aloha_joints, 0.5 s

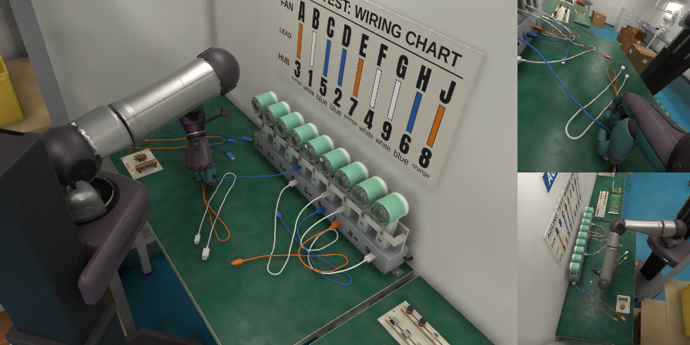R joints 32 83 46 80 111 -88 27, 471 -118 10, 7 -25 -97, -96 -26 0, 10, tips 17 29 106, 18 65 107, 6 43 74, -10 40 66, -21 39 60. Torso joints 780. Base. Camera -459 -472 901, 73 17 -66, 24 -97 1
[0.562, 1.450, 0.801, 1.400, 1.936, -1.537, 0.469, 0.11, 0.017, 0.029, 0.106, 0.018, 0.065, 0.107, 0.006, 0.043, 0.074, -0.010, 0.040, 0.066, -0.021, 0.039, 0.060, 0.780, 0.000, 0.000, 0.000]

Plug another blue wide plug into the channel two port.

[0.568, 1.472, 0.807, 1.390, 1.915, -1.538, 0.473, 0.04, 0.017, 0.034, 0.106, 0.018, 0.061, 0.107, 0.006, 0.043, 0.074, -0.010, 0.040, 0.066, -0.021, 0.039, 0.060, 0.780, 0.000, 0.000, 0.000]
